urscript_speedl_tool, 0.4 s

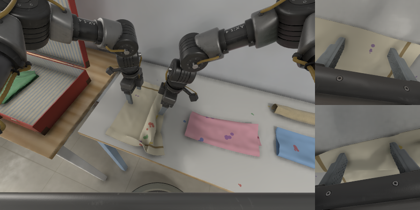R 27 541 382, -25 97 6, -24 0 -97, 80. L -105 545 442, 0 100 0, 35 0 94, 80. Base. Head 0 55. Camera 568, 0 82 57, 100 0 0

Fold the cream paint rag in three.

speedl(in_tool([0.000, -0.001, 0.011, 0.00, 0.00, 0.00]), a=5) # right
rq_move(69) # right
speedl(in_tool([-0.001, 0.000, 0.008, 0.00, 0.00, 0.00]), a=5) # left
rq_move(69) # left
set_base([0.000, 0.000, 0.000])
set_head([0.00, 0.00])
